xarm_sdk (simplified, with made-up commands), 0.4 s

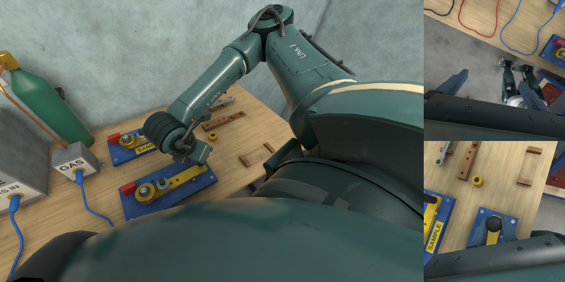R 330 -212 107, 15 -44 -89, -94 -34 1, 28. L 259 327 326, 0 0 -100, 0 -100 0, 110. Base. Head -41 50. Camera 87 -50 511, 49 -42 -77, -66 -76 0
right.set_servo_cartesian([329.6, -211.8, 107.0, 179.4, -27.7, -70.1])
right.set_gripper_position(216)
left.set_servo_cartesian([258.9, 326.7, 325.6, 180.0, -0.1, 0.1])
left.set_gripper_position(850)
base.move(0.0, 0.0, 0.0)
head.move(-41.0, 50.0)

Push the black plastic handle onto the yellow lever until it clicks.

right.set_servo_cartesian([330.9, -211.9, 96.9, 179.4, -27.7, -70.0])
right.set_gripper_position(6)
left.set_servo_cartesian([259.0, 326.6, 325.7, 180.0, -0.1, 0.1])
base.move(0.1, 0.0, 0.0)
